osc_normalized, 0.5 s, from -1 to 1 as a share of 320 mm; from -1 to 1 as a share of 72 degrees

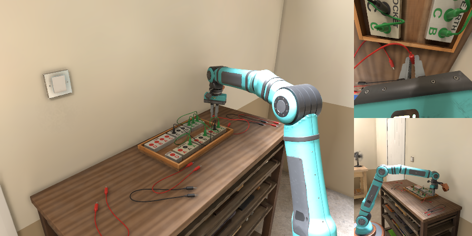R 814 -168 60, 0 2 -100, 79 61 1, 10. Base. Camera -187 695 632, 77 -48 -41, -54 -84 -1

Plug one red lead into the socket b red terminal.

[-0.271, -0.141, 0.318, -0.036, -0.116, 0.240, 1.00, 0.000, 0.000, 0.000]
